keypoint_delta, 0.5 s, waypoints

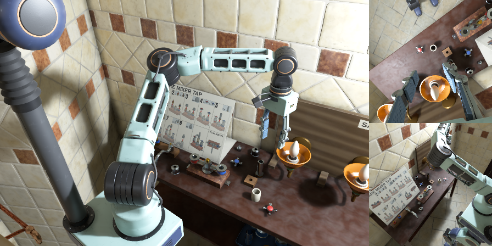R 261 666 770, 0 100 -1, -61 1 79, 60. Camera 991, -4 61 79, 100 6 0

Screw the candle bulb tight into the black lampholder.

done
